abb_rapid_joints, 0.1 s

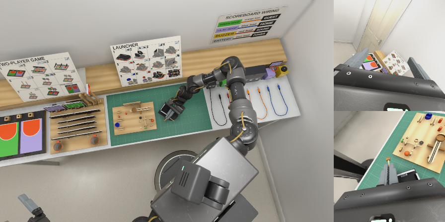R joints 68 48 -113 100 -21 15 -139, 422 -171 102, -7 73 -68, 100 10 0, 3. L joints 71 117 -49 143 -29 -31 -38, 421 526 634, 98 16 -7, 18 -92 35, 110. Torso joints 902. Base. Camera 177 57 1385, 21 -19 -96, -67 -74 0
T_ROB_R: MoveAbsJ [67.6,47.6,-113.3,99.6,-21.0,15.2,-139.3], vmax, fine, tool0;
T_ROB_R: g_MoveTo 2.7;
T_ROB_L: MoveAbsJ [71.1,116.6,-48.9,142.9,-29.3,-31.2,-38.0], vmax, fine, tool0;
T_ROB_L: g_MoveTo 110.0;
Set_torso [902.1];
Set_base [0.0,0.0,0.0];

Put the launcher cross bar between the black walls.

T_ROB_R: MoveAbsJ [66.3,50.5,-116.9,96.3,-21.9,22.4,-149.0], vmax, fine, tool0;
T_ROB_R: g_MoveTo 0.0;
T_ROB_L: MoveAbsJ [71.1,116.5,-49.0,142.8,-29.3,-31.3,-38.1], vmax, fine, tool0;
Set_base [0.1,0.0,0.0];
